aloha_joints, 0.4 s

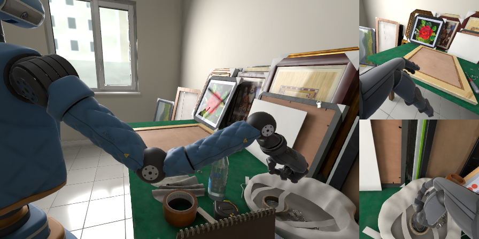R joints 30 40 53 74 8 -78 30, 413 -804 103, 37 8 -93, 14 -99 -3, 4, tips 17 31 107, 25 57 109, 6 45 63, -14 43 56. L joints 17 18 -25 134 33 -73 55, 433 23 130, -4 -74 -67, -100 8 -2, 96, tips 17 13 122, 29 -106 123, 6 -107 125, -18 -107 121. Torso joints 291. Camera -163 -719 403, 87 42 -26, 45 -89 4
[0.297, 0.316, -0.435, 2.332, 0.575, -1.267, 0.960, 1.00, 0.017, 0.013, 0.122, 0.029, -0.106, 0.123, 0.006, -0.107, 0.125, -0.018, -0.107, 0.121, 0.517, 0.699, 0.923, 1.296, 0.148, -1.358, 0.523, 0.04, 0.017, 0.031, 0.107, 0.025, 0.057, 0.109, 0.006, 0.045, 0.063, -0.014, 0.043, 0.056, 0.291]

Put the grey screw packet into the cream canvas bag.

[0.297, 0.315, -0.436, 2.331, 0.574, -1.267, 0.960, 1.00, 0.017, 0.013, 0.122, 0.029, -0.106, 0.124, 0.006, -0.107, 0.125, -0.018, -0.107, 0.121, 0.345, 0.603, 0.987, 1.362, 0.210, -1.218, 0.368, 0.00, 0.019, 0.038, 0.104, 0.024, 0.050, 0.105, 0.006, 0.045, 0.063, -0.013, 0.043, 0.056, 0.291]
